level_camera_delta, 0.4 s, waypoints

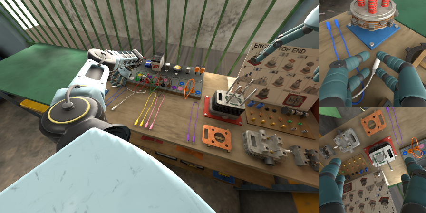R 355 172 272, 0 100 0, -74 0 68, 112, tips 19 -66 131, 19 66 131, -19 66 131, -19 -66 131. L -295 496 546, -69 60 -40, -50 1 86, 11, tips 19 14 131, 19 -13 131, -19 -14 131, -19 14 131. Base. Head 43 54. Camera 1348, 0 81 59, 100 0 0

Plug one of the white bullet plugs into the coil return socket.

R500500499500500500500 L499506499496501507492t500494500i500505500m500504500r500496500 B500500500
